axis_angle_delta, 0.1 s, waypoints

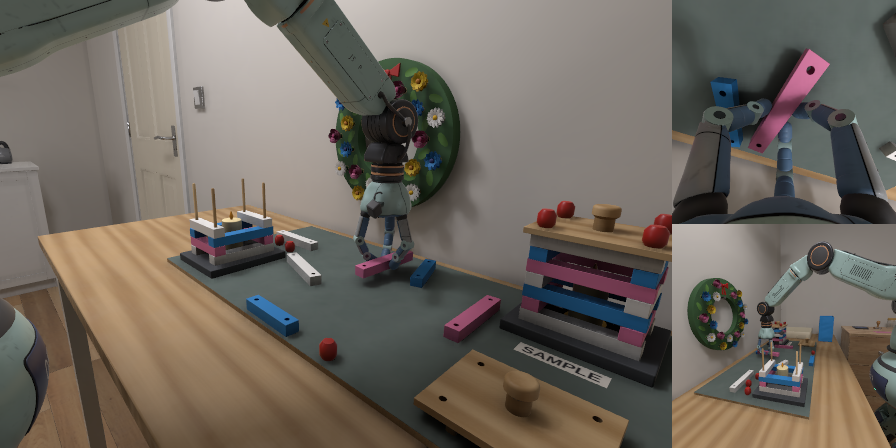R 579 -105 41, 0 0 -100, 6 100 0, 24, tips 0 -24 146, 15 10 145, -14 10 145. Base. Camera 53 -525 283, 67 70 -25, 73 -69 1

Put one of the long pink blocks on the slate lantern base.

position: -1.5 2.1 11.3; rotation: 0.90 -0.42 -0.08 0.7; gripper: 0.9; thumb: 0.0 0.7 -0.3; index: -0.1 -0.3 0.0; middle: 0.3 -0.5 -0.1
base: 0.0 0.0 0.0
